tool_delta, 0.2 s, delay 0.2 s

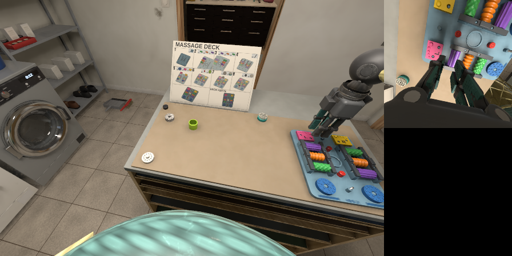R 458 417 389, 1 100 1, -18 1 -98, 24. Camera 540, 0 73 69, 100 0 0

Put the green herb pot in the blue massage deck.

R387492506500499500500
